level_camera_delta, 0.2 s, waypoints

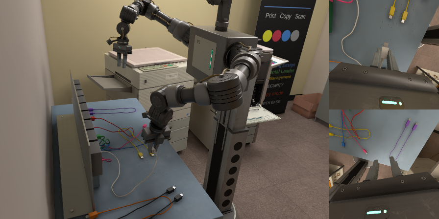R -225 437 1497, -5 100 -7, -78 0 62, 32. L -14 645 958, -12 96 24, 89 0 45, 17. Base. Camera 789, 3 43 90, 100 -6 0

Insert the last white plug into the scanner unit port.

R499500501499500500500 L479462478491465494483 B500500500
